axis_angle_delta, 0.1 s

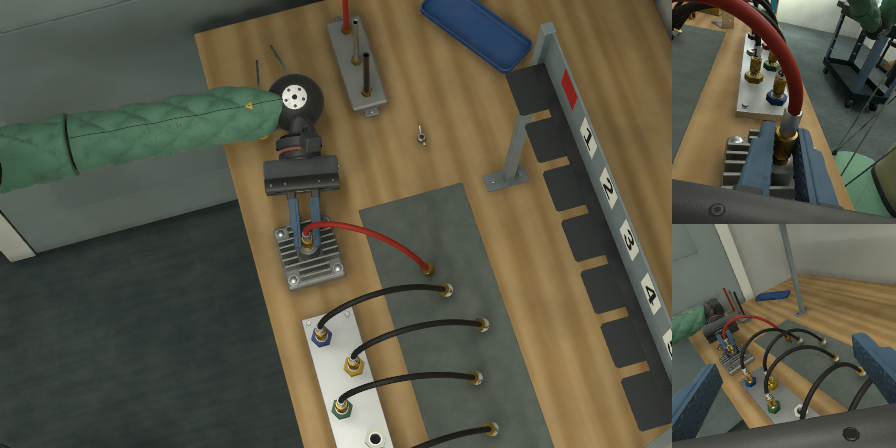R 580 3 1074, 43 87 -22, 89 -45 -3, 110. L 556 426 865, -4 -97 -25, -100 4 0, 17. Camera 580 -157 2430, 1 36 -93, 99 -12 -3

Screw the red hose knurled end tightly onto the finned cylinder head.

right position: 0.0 0.0 0.0; rotation: 0.75 -0.58 0.33 0.1
left position: -0.2 -0.1 -0.2; rotation: 0.63 0.22 -0.75 0.7; gripper: 3.2
